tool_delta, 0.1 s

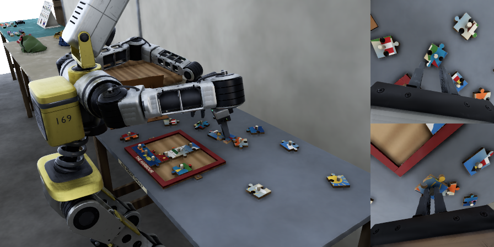R 125 605 1141, 26 96 4, -15 0 99, 10. L 27 616 1339, 7 97 23, 95 0 -32, 34. Base. Camera 1486, -2 44 90, 100 4 0

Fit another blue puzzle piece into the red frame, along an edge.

R550529487502501508490 L519506520495502521500
